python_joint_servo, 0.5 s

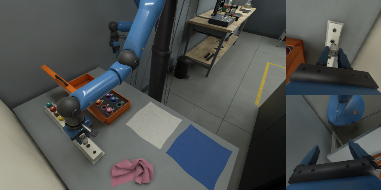R joints -3 -41 137 0 -96 3, 191 -210 132, 0 0 -100, 0 100 0, 94. L joints 30 33 57 5 -91 -95, 561 476 121, 4 -8 -100, 90 43 0, 31. Torso joints 845. Base. Camera 474 871 701, -33 -64 -69, -90 43 4
right.servo_j([-0.046, -0.714, 2.384, 0.000, -1.671, 0.046])
right.gripper.move(0.094)
left.servo_j([0.531, 0.583, 1.001, 0.087, -1.591, -1.661])
left.gripper.move(0.031)
torso.move(0.845)
base.move(0.000, 0.000, 0.000)

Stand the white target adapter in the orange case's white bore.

right.servo_j([-0.041, -0.715, 2.385, 0.000, -1.669, 0.041])
left.servo_j([0.635, 0.421, 1.291, 0.084, -1.727, -1.754])
left.gripper.move(0.000)
